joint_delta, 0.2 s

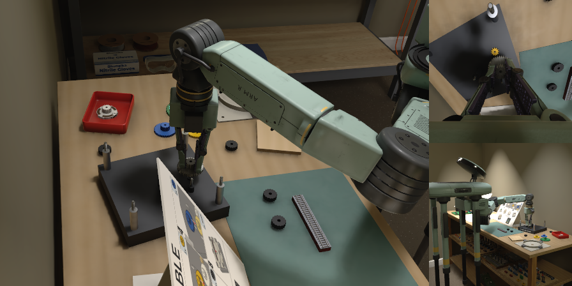R joints -51 103 78 104 74 99 47, 700 -27 84, 0 0 -100, -98 22 0, 16. Torso joints 578. Base. Camera 880 662 703, -24 -74 -63, -96 25 7

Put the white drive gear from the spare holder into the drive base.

R499495506505506495499484 B500500500
